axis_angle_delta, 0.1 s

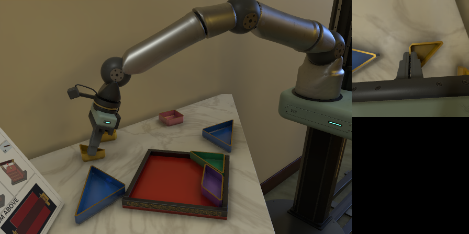R 776 -259 34, 35 -12 -93, -34 -94 0, 2. Camera 1093 437 449, -61 -68 -40, -74 67 -1

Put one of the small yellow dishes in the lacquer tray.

position: 0.0 0.0 0.3; gripper: 0.0
